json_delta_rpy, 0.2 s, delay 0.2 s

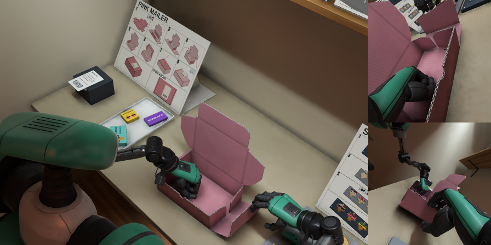R 528 -238 96, 1 55 -84, 3 84 55, 44, tips 15 19 124, 21 77 125, 4 79 125, -12 77 122, -28 79 109. L 513 24 -6, -1 0 -100, -68 73 1, 0, tips 35 -65 102, 19 -44 63, 5 -40 64, -10 -37 58, -22 -38 54. Base. Camera -252 -645 1250, 55 49 -68, 67 -74 0

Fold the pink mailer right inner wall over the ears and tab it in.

{"right": {"position": {"x": -0.4, "y": 2.3, "z": -8.4}, "rotation": {"roll": 1.3, "pitch": -0.2, "yaw": 0.0}, "grip": 0.33, "thumb": {"thumb_x": -0.3, "thumb_y": 3.4, "thumb_z": 0.1}, "index": {"index_x": 0.0, "index_y": -3.1, "index_z": -0.6}, "middle": {"middle_x": 0.0, "middle_y": -2.0, "middle_z": -0.5}, "ring": {"ring_x": 0.0, "ring_y": -4.8, "ring_z": 0.1}, "little": {"little_x": -0.1, "little_y": -3.2, "little_z": 0.0}}, "left": {"position": {"x": 0.1, "y": 0.7, "z": -1.3}, "thumb": {"thumb_x": -1.2, "thumb_y": -0.3, "thumb_z": -0.4}}}
